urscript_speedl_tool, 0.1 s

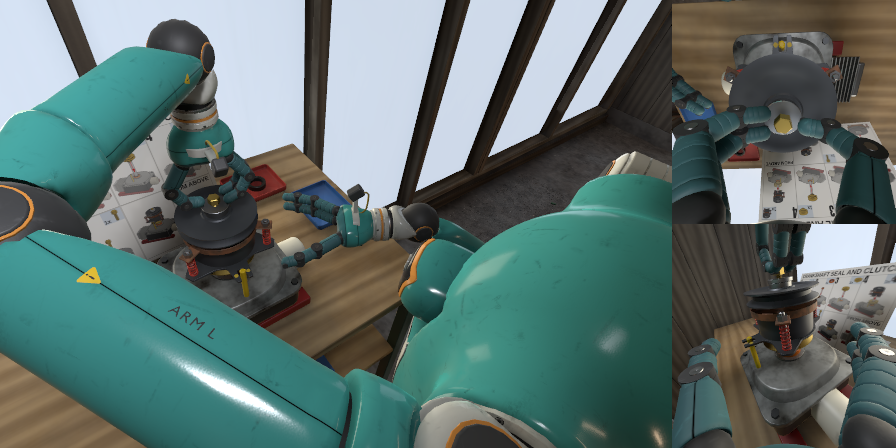R -48 493 464, -100 5 -9, -8 8 99, 126, tips 0 -81 143, 12 79 144, -12 79 144. L -167 427 453, 1 100 -1, -86 0 -51, 26, tips 0 22 129, 12 -21 131, -12 -21 131. Base. Camera 708, 5 71 70, 100 -7 0

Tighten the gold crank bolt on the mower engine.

speedl(in_tool([0.000, 0.000, 0.000, 0.00, 0.00, 0.00]), a=5) # right
rq_move(0) # right
set_thumb([0.000, 0.000, 0.000]) # right
set_index([0.000, 0.000, 0.000]) # right
set_middle([0.000, 0.000, 0.000]) # right
speedl(in_tool([0.000, 0.000, 0.000, 0.00, 0.00, 0.00]), a=5) # left
rq_move(206) # left
set_thumb([0.000, -0.020, 0.000]) # left
set_index([0.000, 0.024, 0.002]) # left
set_middle([0.000, 0.026, -0.005]) # left
set_base([0.000, 0.000, 0.00])
